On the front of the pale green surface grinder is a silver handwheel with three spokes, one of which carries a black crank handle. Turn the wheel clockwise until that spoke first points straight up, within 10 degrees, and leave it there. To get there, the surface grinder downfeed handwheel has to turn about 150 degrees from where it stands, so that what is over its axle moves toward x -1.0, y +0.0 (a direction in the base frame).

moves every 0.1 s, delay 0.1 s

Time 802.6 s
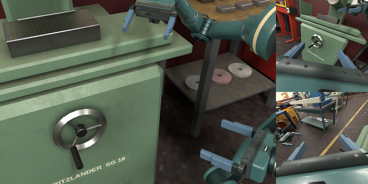C538 R507585419468534411406497533110e571618496 L547618355421513560561502579110e636620262

hold
R502492496500496500500
R504479489500491500500
R506472485501489501500
R507471485501490502500
R508471485501492502500e493462505
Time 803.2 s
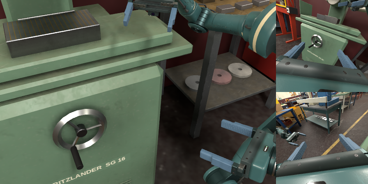C538 R509576414479534408402496521110e567608497 L547618355421513560561502579110e636620262

R509473486501494502500e491469500
R510475487502497503500e485485492
R512476486503500503500
R517475481506505505500
R520479479509509506500
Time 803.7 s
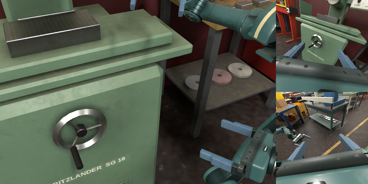C538 R514562406483538409402491515110e560596495 L547618355421513560561502579110e636620262

R519489481511512505500
R514500485512514504500
R511507487512514503500
R509512488512514503500
R506517489512513502500
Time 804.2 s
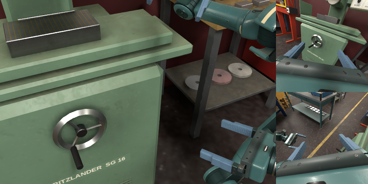C538 R523560397460554426408478534110e550589486 L547618355421513560561502579110e636620262

R505522489513512502500
R503527489515512501500
R500530489515511501500
R497534489516509501500e487493478
R494539489517508501500e491489482
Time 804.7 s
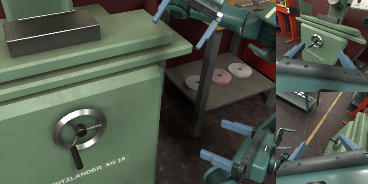C538 R524573391444569454418464545110e541583474 L547618355421513560561502579110e636620262

R492542489517507501500e494487488
R489546489517505502500e494490486
R485549490518502502500e493496484
R482550491518500502500e492503483
R480549493516499503500
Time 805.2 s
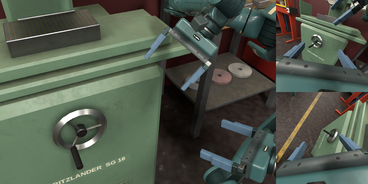C538 R518598385438577484424447538110e537579465 L547618355421513560561502579110e636620262

R478549494516497503500
R476548495516495504500
R475548495515494505500
R475547496514493505500
R473547497514492505500
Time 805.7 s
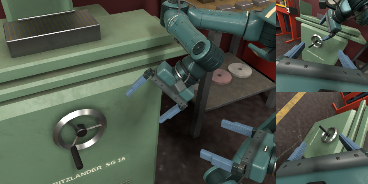C538 R505624382433574502427433514110e533586457 L548618355421513560561502579110e636620262

R472546498513491506500
R471546499513490507500
R471544500512490507500e499512491
R472542501512490507500e499511491
R476535501510491506500e500513493
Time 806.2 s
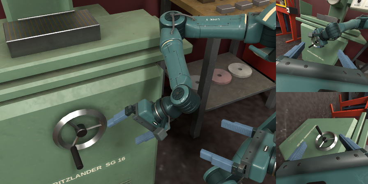C538 R490648382424564508436425484110e532595452 L547618355421513560561502579110e636620262

R483525501506493504500
R491512500503496502500
hold
R500500500
hold
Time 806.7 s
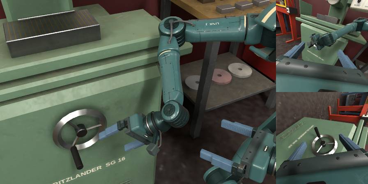C538 R484657383420559506442424472110e532599450 L547618355421513560561502579110e636620262

hold
R495511503499500500460
R488523506499500500460
R481532509499499500460
R476535510499499500460
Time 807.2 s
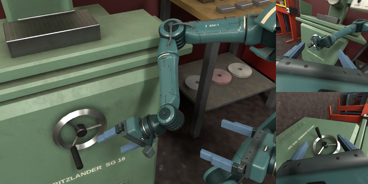C538 R480664384420559506441424473095e533601450 L547618355421513560561502579110e636620262

R471538512499499501462
R467539512
R464538512499499501500
R461536510e502515482
R461533509499499500500e502515477
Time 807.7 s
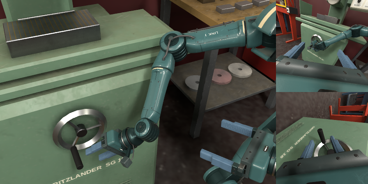C538 R463684391419558504443422473052e534610447 L548618355421513560561502579110e636620262

R463529508498499500500
R467525507
R473521505500500500470
R480515503500500500500
R486510502e507508475
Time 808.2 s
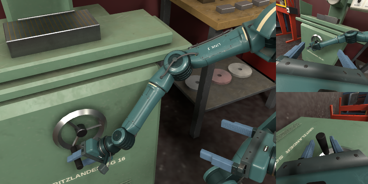C538 R445697395419558502443422473047e537620433 L547618355421513560561502579110e636620262

R492504501
hold
R501503501
hold
hold
hold
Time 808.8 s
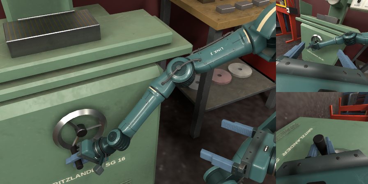C538 R442698395418558502444422473024e538622426 L548618355421513560561502579110e636620262

R495498497
R487493494499499500500
R481483491
R481476491498498501500
R483468491497498501500
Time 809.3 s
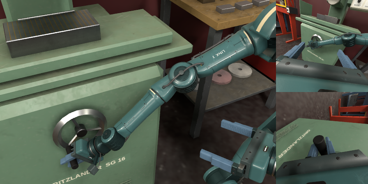C538 R437694392418558500444422473024e540623420 L547619355421513560561502579110e636620262

R487465493497498501500
R493464495497498501500
R498465497497498500500
R504466500498498500500
R509467503
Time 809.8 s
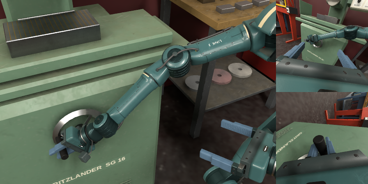C538 R433677390417556494447419474024e534612427 L547618355421513560561502579110e636619262

R514469505498499500500
R517471507
R521471509
R524474510
R524481511
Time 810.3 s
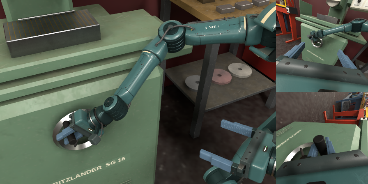C538 R442664394418556493447419475024e532600446 L547619355421513560561502579110e636620262

R523485511
R523484510e505487523
R518490508
R510493504
hold
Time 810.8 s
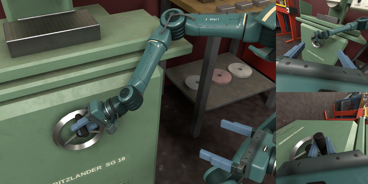C538 R452661399417556493447419475024e534595459 L547618355421513560561502579110e636619262

hold
R503493500
hold
hold
hold
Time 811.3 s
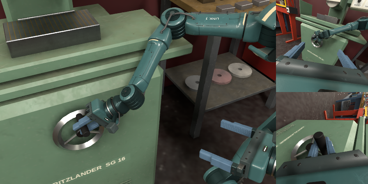C538 R453660399418556493447419475024e535595460 L547619355421513560561502579110e636619262

R500497499499500501510
hold
hold
hold
R504501499500500499540
R513498491501500499540
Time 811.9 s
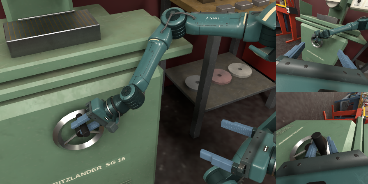C538 R453659399417555492448418476034e535595460 L547618355421513560561502579110e636619262

R522494482501500499532
R529492470
R532492462
R532494458e493500474
R531495458e493499470
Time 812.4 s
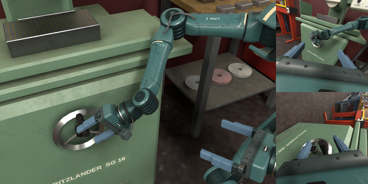C538 R465656387417556493447419475075e533595456 L547618355421513560561502579110e636620262

R527495463e495501473
R522496470e496501476
R512497483
R504499494
hold
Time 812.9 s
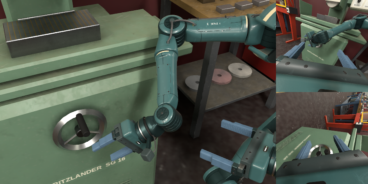C538 R477653369417556493447419475075e531595443 L547619355421513560561502579110e636620262

hold
R500500500
hold
hold
hold
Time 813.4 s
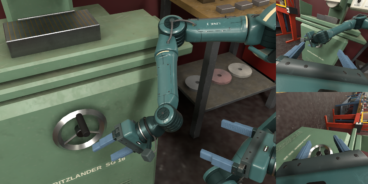C538 R477653369417556493447419475075e531595443 L548618355421513560561502579110e636620262

hold
hold
hold
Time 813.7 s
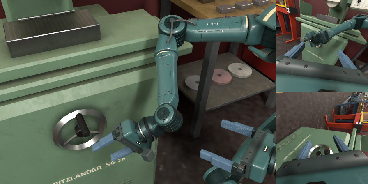C538 R477653369417556493447419475075e531595443 L547618355421513560561502579110e636620262

hold
hold
hold
hold
hold
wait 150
done
